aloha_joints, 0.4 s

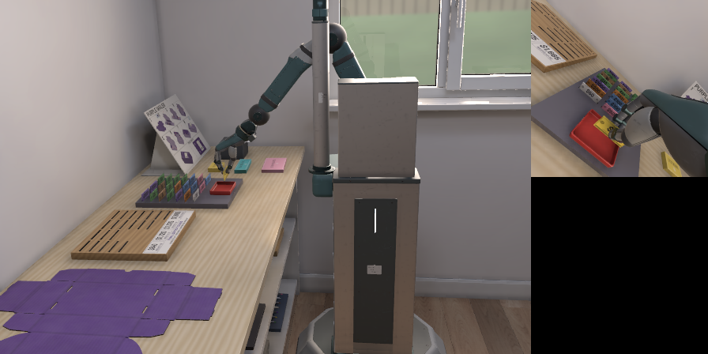R joints -89 18 123 -2 0, 50 523 96, 0 8 -100, 1 100 8, 0, tips 15 40 125, 24 54 126, 6 54 125. Torso joints 532. Base. Camera -1861 88 698, 94 14 -31, 14 -99 -4
[-1.561, 0.317, 2.143, -0.041, 0.000, 0.00, 0.015, 0.040, 0.125, 0.024, 0.054, 0.126, 0.006, 0.054, 0.125, 0.532, 0.000, 0.000, 0.000]

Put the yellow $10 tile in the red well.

[-1.564, 0.419, 1.968, 0.223, 0.002, 0.00, 0.016, 0.048, 0.122, 0.023, 0.051, 0.124, 0.006, 0.050, 0.123, 0.532, 0.000, 0.000, 0.000]
